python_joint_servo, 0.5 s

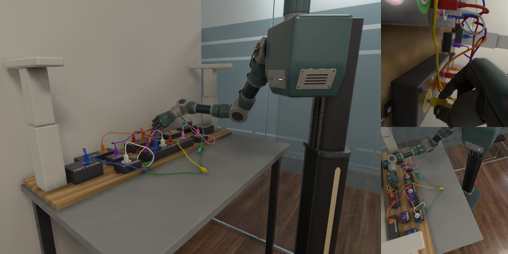R joints 8 37 20 71 89 -66 -136, 563 -456 87, 79 -13 -60, 20 98 4, 0, tips 15 36 124, 16 58 125, 6 45 64, -10 43 56, -22 41 51. Torso joints 752. Base. Camera 410 755 402, -4 -97 -23, -100 4 -1
arm.servo_j([0.146, 0.645, 0.354, 1.233, 1.546, -1.144, -2.371])
arm.gripper.move(0.000)
arm.move_thumb(0.015, 0.036, 0.124)
arm.move_index(0.016, 0.058, 0.125)
arm.move_middle(0.006, 0.045, 0.064)
arm.move_ring(-0.010, 0.043, 0.056)
arm.move_little(-0.022, 0.041, 0.051)
torso.move(0.752)
base.move(0.000, 0.000, 0.000)

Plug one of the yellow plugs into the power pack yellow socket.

arm.servo_j([0.389, 0.716, 0.234, 0.836, 1.633, -1.450, -2.714])
arm.move_thumb(0.021, 0.072, 0.106)
arm.move_index(0.023, 0.023, 0.105)
arm.move_middle(0.006, 0.045, 0.063)
arm.move_ring(-0.011, 0.043, 0.056)
arm.move_little(-0.021, 0.041, 0.052)
